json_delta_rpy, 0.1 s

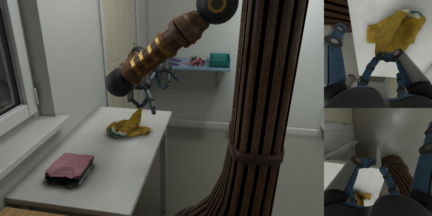R 412 -610 929, -1 0 -100, -81 58 1, 20, tips 0 -20 179, 146 0 158, 0 20 179, -146 0 158. L 461 -220 942, -1 0 -100, 65 76 -1, 0, tips 0 11 174, 116 0 177, 1 -8 172, -116 0 177. Base. Camera 85 1178 1521, 17 -91 -38, -98 -18 -1

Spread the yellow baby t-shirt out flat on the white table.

{"left": {"position": {"x": -0.5, "y": 4.3, "z": 3.0}, "rotation": {"roll": 0.0, "pitch": -0.2, "yaw": 2.2}}}
